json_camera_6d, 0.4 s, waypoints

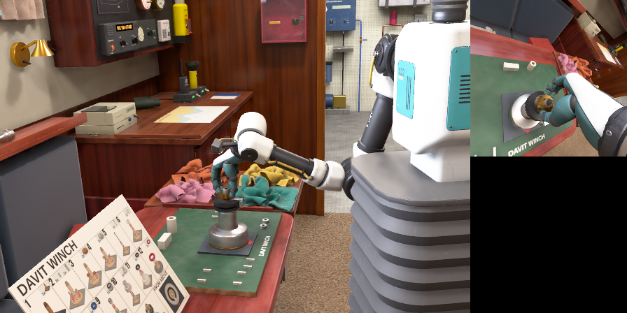R -26 99 1421, 4 96 28, -63 -19 75, 34, tips 13 20 124, 24 69 125, 7 70 125, -10 43 56, -22 42 51. Base. Camera 677, -4 -96 -28
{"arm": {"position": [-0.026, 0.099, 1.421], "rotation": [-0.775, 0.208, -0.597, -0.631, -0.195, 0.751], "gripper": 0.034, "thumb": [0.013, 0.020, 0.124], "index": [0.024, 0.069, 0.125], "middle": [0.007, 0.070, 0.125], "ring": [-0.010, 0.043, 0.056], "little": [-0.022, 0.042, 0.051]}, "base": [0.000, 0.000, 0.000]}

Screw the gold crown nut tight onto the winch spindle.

{"arm": {"position": [-0.027, 0.100, 1.422], "rotation": [-0.959, 0.122, -0.257, -0.281, -0.268, 0.921], "gripper": 0.020, "thumb": [0.018, 0.041, 0.119], "index": [0.023, 0.059, 0.123], "middle": [0.007, 0.060, 0.121], "ring": [-0.010, 0.042, 0.056], "little": [-0.022, 0.042, 0.051]}, "base": [0.000, 0.000, 0.000]}
